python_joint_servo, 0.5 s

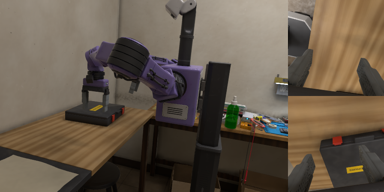R joints 117 74 82 141 -51 -107 97, 376 -218 981, 26 2 -97, -7 100 0, 80. L joints 161 68 33 132 -35 -103 -3, 368 268 982, 0 1 -100, 100 7 0, 80. Torso joints 683. Base. Camera -71 1024 1226, 28 -94 -21, -95 -30 7
right.servo_j([2.038, 1.292, 1.423, 2.462, -0.893, -1.874, 1.692])
right.gripper.move(0.080)
left.servo_j([2.802, 1.187, 0.583, 2.299, -0.603, -1.799, -0.054])
left.gripper.move(0.080)
torso.move(0.683)
base.move(0.000, 0.000, 0.000)

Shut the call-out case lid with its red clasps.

finish()
